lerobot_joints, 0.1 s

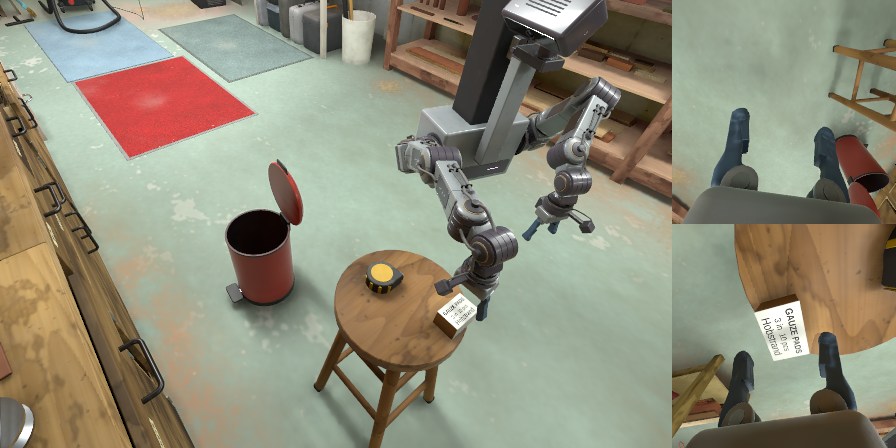R joints 128 13 -10 37 -23 -89 -104, 521 -336 721, 0 0 -100, -94 -35 0, 72. L joints 147 -3 50 94 42 -54 10, 368 23 661, 0 0 -100, 0 -100 0, 72. Torso joints 308. Base. Camera 820 -748 1381, -65 24 -72, 32 95 3
{"right_j1.pos": 127.8, "right_j2.pos": 13.1, "right_j3.pos": -10.3, "right_j4.pos": 37.3, "right_j5.pos": -23.3, "right_j6.pos": -89.4, "right_j7.pos": -103.7, "right_grip.pos": 100, "left_j1.pos": 146.8, "left_j2.pos": -2.8, "left_j3.pos": 49.6, "left_j4.pos": 93.6, "left_j5.pos": 41.7, "left_j6.pos": -54.1, "left_j7.pos": 9.5, "left_grip.pos": 100, "t1.pos": 308.3, "forward.pos": 0.0, "left.pos": 0.0, "turn_left.pos": 0.0}

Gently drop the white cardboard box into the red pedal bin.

{"right_j1.pos": 128.0, "right_j2.pos": 13.0, "right_j3.pos": -10.7, "right_j4.pos": 38.3, "right_j5.pos": -23.7, "right_j6.pos": -88.4, "right_j7.pos": -103.5, "right_grip.pos": 100, "left_j1.pos": 146.8, "left_j2.pos": -2.8, "left_j3.pos": 49.6, "left_j4.pos": 93.6, "left_j5.pos": 41.7, "left_j6.pos": -54.1, "left_j7.pos": 9.5, "left_grip.pos": 100, "t1.pos": 308.2, "forward.pos": 0.0, "left.pos": 0.0, "turn_left.pos": 0.0}
